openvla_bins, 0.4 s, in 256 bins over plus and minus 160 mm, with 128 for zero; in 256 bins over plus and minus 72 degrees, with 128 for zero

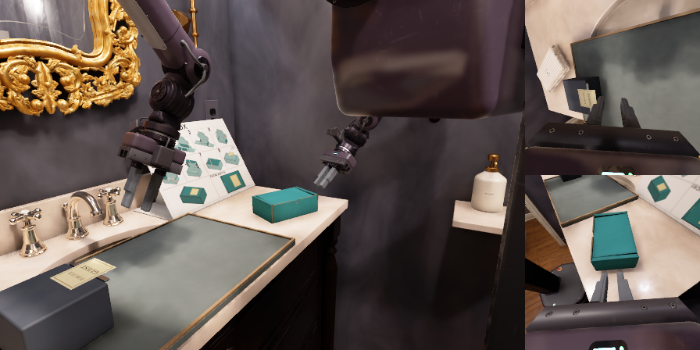R 187 27 1001, -62 76 -22, -53 -19 83, 16. L -235 52 586, -28 95 -10, 62 27 74, 29. Base. Camera 344, -3 -97 -24

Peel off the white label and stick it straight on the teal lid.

160 127 131 128 135 130 37 128 128 128 128 128 128 67 128 128 135
